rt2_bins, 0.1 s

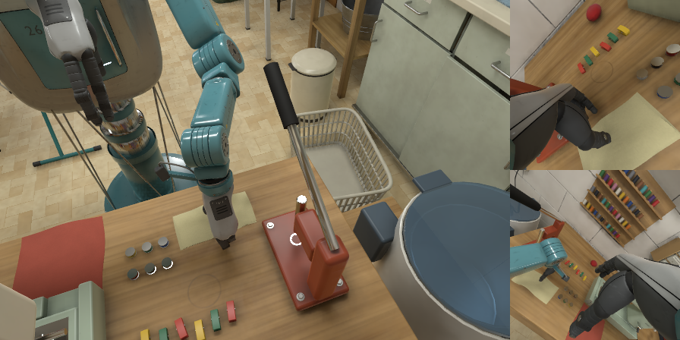R 458 89 344, 0 0 -100, 100 0 0, 96, tips 15 -12 123, 21 106 124, 4 106 125. L 573 205 30, -34 -2 -94, -94 -6 34, 29, tips 15 -17 124, 15 -77 125, 6 -44 73. Camera 919 192 646, -60 17 -78, 33 94 -4

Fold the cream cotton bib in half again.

0 128 128 128 128 128 128 0 128 128 128 128 128 128 128 128 128 129 128 130 128 128 128 174 128 128 128 128 128 128 128 128 128
